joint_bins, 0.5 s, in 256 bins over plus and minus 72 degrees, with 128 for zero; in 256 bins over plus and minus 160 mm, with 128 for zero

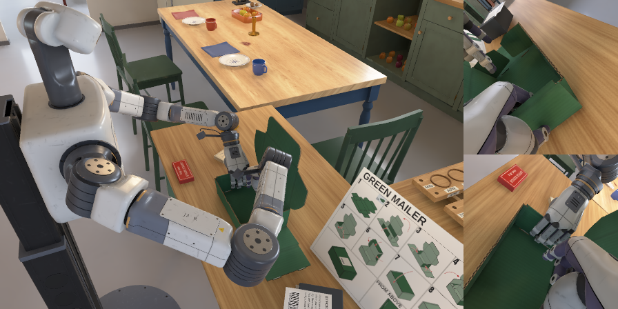R joints 67 39 -78 98 92 -59 -36, 505 -68 884, 0 -3 -100, 5 100 -3, 70, tips 15 -12 123, 16 102 125, 6 44 74, -10 40 67, -21 39 60. L joints 44 36 -56 91 84 -70 -55, 495 96 809, 0 0 -100, 8 100 0, 3, tips 17 -47 121, 22 -66 125, 4 -65 124, -12 -65 121, -28 -63 109. Torso joints 698. Base. Camera 123 -854 1700, 29 75 -60, 93 -38 -2

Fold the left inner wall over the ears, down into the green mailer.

118 123 123 115 124 138 118 186 128 128 128 128 128 128 128 128 128 128 128 128 128 128 128 128 128 128 128 128 128 128 0 128 128 128 128 128 128 128 129 127 128 128 128 129 128 128 129 128 128 128
